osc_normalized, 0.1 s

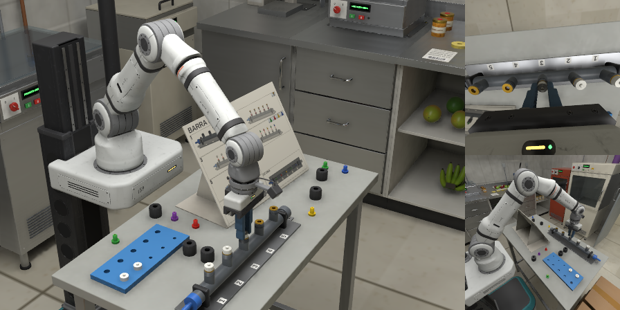R 626 -196 98, -1 0 -100, 0 -100 0, 20. Camera 1303 -1326 987, -47 75 -46, 85 53 -1

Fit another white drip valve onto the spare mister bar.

[0.000, 0.000, 0.000, 0.000, 0.000, 0.000, 0.36]
